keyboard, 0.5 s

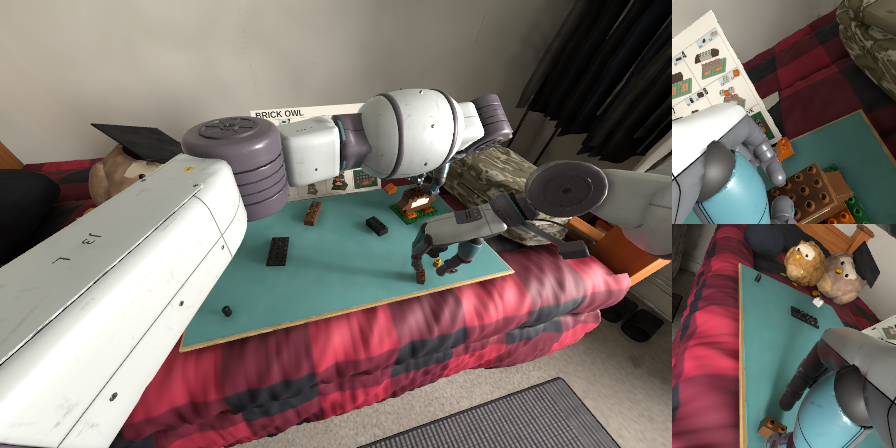R 208 402 299, -8 100 1, -97 -8 23, 14, tips 21 34 153, 23 82 154, 8 54 93. L 250 375 563, 0 100 0, 43 0 -91, 5, tips 25 -38 132, 27 -72 133, 9 -54 92. Camera 481, 0 68 74, 100 0 0

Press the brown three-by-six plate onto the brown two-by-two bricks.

L> f13 x5 thumb 0 -7 -2 index 0 5 -1 middle 0 1 -3
